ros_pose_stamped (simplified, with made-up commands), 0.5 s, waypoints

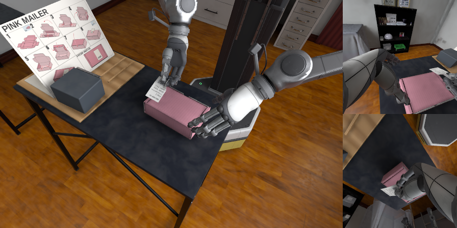R 626 -93 855, 90 24 -36, -38 6 -92, 0, tips 17 43 134, 25 55 135, 6 55 135, -11 51 132. L 677 72 865, -2 -62 -79, -100 3 0, 104, tips 9 12 132, 25 -114 134, 6 -114 135, -11 -115 130. Base. Camera 1060 160 1308, -57 -28 -78, -52 85 7
right_pose: {position: {x: 0.6265, y: -0.0935, z: 0.8552}, orientation: {x: -0.613, y: 0.552, z: -0.309, w: 0.473}}
right_gripper: {position: 0.0000}
right_thumb: {thumb_x: 0.0173, thumb_y: 0.0430, thumb_z: 0.1338}
right_index: {index_x: 0.0249, index_y: 0.0545, index_z: 0.1349}
right_middle: {middle_x: 0.0064, middle_y: 0.0549, middle_z: 0.1354}
right_ring: {ring_x: -0.0111, ring_y: 0.0515, ring_z: 0.1317}
left_pose: {position: {x: 0.6769, y: 0.0721, z: 0.8645}, orientation: {x: 0.659, y: -0.677, z: 0.227, w: 0.236}}
left_gripper: {position: 0.1037}
left_thumb: {thumb_x: 0.0085, thumb_y: 0.0120, thumb_z: 0.1320}
left_index: {index_x: 0.0250, index_y: -0.1139, index_z: 0.1340}
left_middle: {middle_x: 0.0061, middle_y: -0.1139, middle_z: 0.1350}
left_ring: {ring_x: -0.0110, ring_y: -0.1151, ring_z: 0.1305}
base: {forward: 0.0000, left: 0.0000, turn_left: 0.000}

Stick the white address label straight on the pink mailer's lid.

right_pose: {position: {x: 0.6143, y: -0.0470, z: 0.8536}, orientation: {x: -0.610, y: 0.563, z: -0.306, w: 0.465}}
right_thumb: {thumb_x: 0.0174, thumb_y: 0.0554, thumb_z: 0.1291}
right_index: {index_x: 0.0229, index_y: 0.0485, index_z: 0.1326}
right_middle: {middle_x: 0.0063, middle_y: 0.0494, middle_z: 0.1327}
left_pose: {position: {x: 0.6768, y: 0.0727, z: 0.8642}, orientation: {x: 0.659, y: -0.677, z: 0.227, w: 0.235}}
left_thumb: {thumb_x: 0.0084, thumb_y: 0.0118, thumb_z: 0.1321}
left_index: {index_x: 0.0251, index_y: -0.1138, index_z: 0.1340}
left_middle: {middle_x: 0.0062, middle_y: -0.1139, middle_z: 0.1350}
base: {forward: 0.0001, left: 0.0000, turn_left: 0.000}
